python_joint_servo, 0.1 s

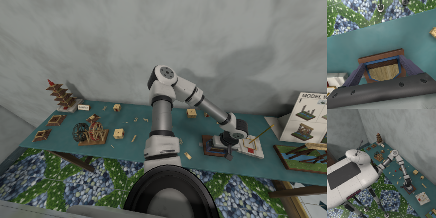R joints -15 106 111 125 88 65 -107, 524 -256 31, -1 2 -100, -1 100 2, 97. Torso joints 628. Base. Camera 248 10 638, 67 9 -74, 13 -99 0
arm.servo_j([-0.264, 1.844, 1.943, 2.189, 1.539, 1.126, -1.871])
arm.gripper.move(0.097)
torso.move(0.628)
base.move(0.000, 0.000, 0.000)

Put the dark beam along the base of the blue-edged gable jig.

arm.servo_j([-0.281, 1.873, 1.900, 2.200, 1.494, 1.145, -1.857])
